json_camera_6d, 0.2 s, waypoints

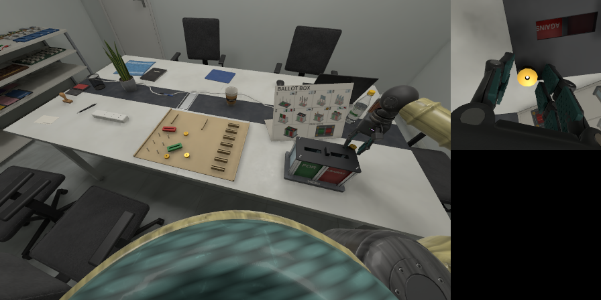R 561 -19 704, 1 63 78, -76 -50 41, 44. Base. Head -15 51. Camera 710, 0 -63 -78
{"arm": {"position": [0.561, -0.019, 0.704], "rotation": [-0.648, 0.594, -0.476, -0.761, -0.502, 0.410], "gripper": 0.044}, "base": [0.000, 0.000, 0.000], "head": [-0.260, 0.890]}

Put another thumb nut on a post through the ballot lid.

{"arm": {"position": [0.558, -0.030, 0.691], "rotation": [-0.620, 0.614, -0.488, -0.784, -0.478, 0.395], "gripper": 0.044}, "base": [0.000, 0.000, 0.000], "head": [-0.259, 0.890]}
